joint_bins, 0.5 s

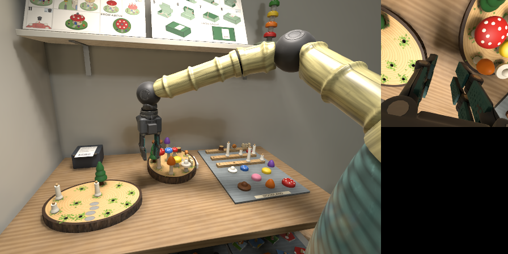R joints 118 12 56 83 -56 -69 57, 809 68 152, 0 1 -100, 0 -100 -1, 36. Torso joints 599. Base. Camera 99 239 480, 86 -42 -29, -42 -90 4

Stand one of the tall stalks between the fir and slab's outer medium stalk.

131 159 119 134 121 126 104 82 128 128 128 128
